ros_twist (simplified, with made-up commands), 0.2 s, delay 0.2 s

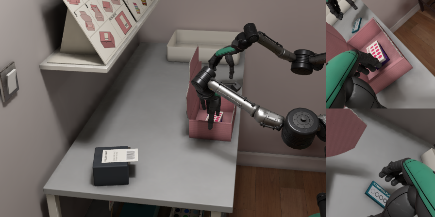R 601 -274 922, 6 3 -100, 91 -41 4, 79, tips 15 0 125, 21 94 126, 4 94 125, -12 92 123, -28 97 106. L 600 127 916, -1 0 -100, 11 99 0, 88, tips 15 5 124, 21 -98 125, 4 -98 125, -12 -99 122, -27 -95 107. Base. Camera 498 1596 1706, 17 -88 -45, -98 -18 -2

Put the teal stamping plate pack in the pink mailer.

right_twist: {linear: {x: 0.000, y: 0.000, z: 0.000}, angular: {x: 0.00, y: 0.00, z: 0.00}}
right_gripper: {position: 0.096}
right_thumb: {thumb_x: 0.001, thumb_y: -0.019, thumb_z: -0.005}
right_index: {index_x: 0.000, index_y: 0.000, index_z: 0.000}
right_middle: {middle_x: 0.000, middle_y: 0.000, middle_z: 0.000}
right_ring: {ring_x: 0.000, ring_y: 0.017, ring_z: 0.002}
right_little: {little_x: 0.000, little_y: 0.000, little_z: 0.000}
left_twist: {linear: {x: 0.000, y: 0.000, z: 0.000}, angular: {x: 0.00, y: 0.00, z: 0.00}}
left_gripper: {position: 0.088}
left_thumb: {thumb_x: 0.000, thumb_y: 0.000, thumb_z: 0.000}
left_index: {index_x: 0.000, index_y: 0.000, index_z: 0.000}
left_middle: {middle_x: 0.000, middle_y: 0.000, middle_z: 0.000}
left_ring: {ring_x: 0.000, ring_y: 0.000, ring_z: 0.000}
left_little: {little_x: 0.000, little_y: 0.000, little_z: 0.000}
cmd_vel: {linear: {x: 0.000, y: 0.000}, angular: {z: 0.00}}
